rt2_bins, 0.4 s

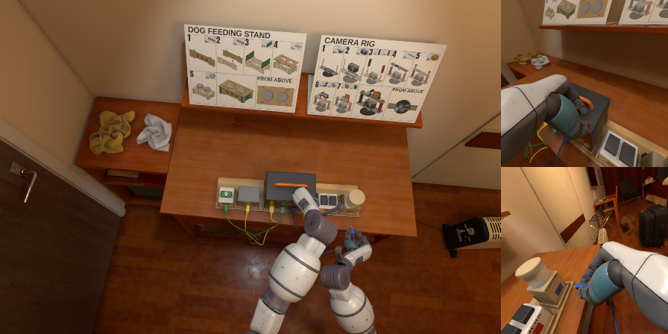R 891 -285 840, 76 -19 -62, -24 -97 0, 0, tips 21 41 153, 24 68 155, 9 56 79. L 1058 -122 925, 27 -39 -88, -83 -56 0, 7, tips 22 -39 153, 23 -78 155, 9 -54 93. Base. Camera 728 194 2181, 37 -8 -93, -19 -98 1

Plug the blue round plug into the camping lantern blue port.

0 128 127 119 128 127 128 255 128 128 128 128 128 128 128 128 128 130 127 121 128 128 128 237 128 128 128 128 128 128 128 128 128 128 128 128
